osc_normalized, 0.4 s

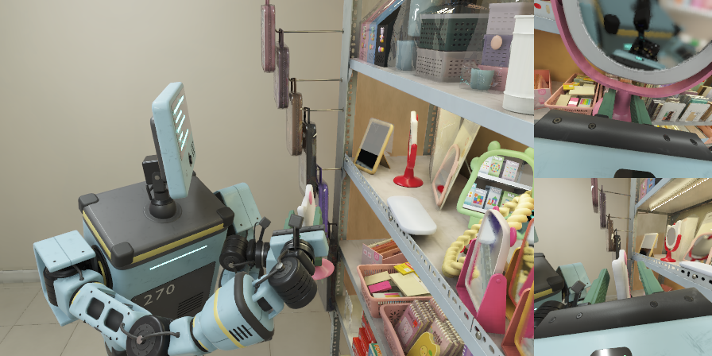R 437 168 1384, -60 78 19, 80 55 25, 50. L 426 227 1243, 74 67 0, 67 -74 -2, 25. Camera 1012 -448 1795, -70 61 -36, 66 75 -1

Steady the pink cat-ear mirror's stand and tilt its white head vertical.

[0.165, -0.219, -0.054, 0.000, 0.000, 0.000, 0.09, 0.000, 0.000, 0.000, 0.000, 0.000, 0.000, 1.00]
